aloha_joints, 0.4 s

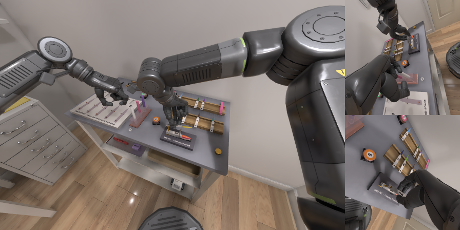R joints 127 13 -112 99 102 -96 104, 434 -70 96, -40 -12 -91, 79 -56 -27, 11, tips 15 34 124, 23 60 126, 6 60 125, -10 41 63, -21 39 57. L joints 99 42 -75 80 121 -82 -53, 523 155 139, 0 -6 -100, 6 100 -6, 13, tips 17 -27 106, 18 -67 107, 7 -43 74, -9 -40 66, -21 -39 59. Torso joints 209. Base. Head -8 38. Camera 142 -11 447, 70 -11 -71, -14 -99 2
[1.725, 0.740, -1.306, 1.398, 2.111, -1.437, -0.932, 0.13, 0.017, -0.027, 0.106, 0.018, -0.067, 0.107, 0.007, -0.043, 0.074, -0.009, -0.040, 0.066, -0.021, -0.039, 0.059, 2.213, 0.232, -1.953, 1.725, 1.787, -1.679, 1.810, 0.11, 0.015, 0.034, 0.124, 0.023, 0.060, 0.126, 0.006, 0.060, 0.125, -0.010, 0.041, 0.063, -0.021, 0.039, 0.057, 0.209, 0.000, 0.000, 0.000, -0.140, 0.662]

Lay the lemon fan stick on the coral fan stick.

[1.727, 0.741, -1.305, 1.399, 2.111, -1.438, -0.931, 0.13, 0.017, -0.028, 0.106, 0.017, -0.066, 0.107, 0.007, -0.043, 0.074, -0.010, -0.040, 0.066, -0.021, -0.039, 0.059, 2.214, 0.221, -1.978, 1.715, 1.803, -1.656, 1.837, 0.08, 0.015, 0.036, 0.123, 0.023, 0.059, 0.125, 0.006, 0.058, 0.125, -0.010, 0.041, 0.062, -0.021, 0.039, 0.057, 0.209, 0.000, 0.000, 0.000, -0.139, 0.661]
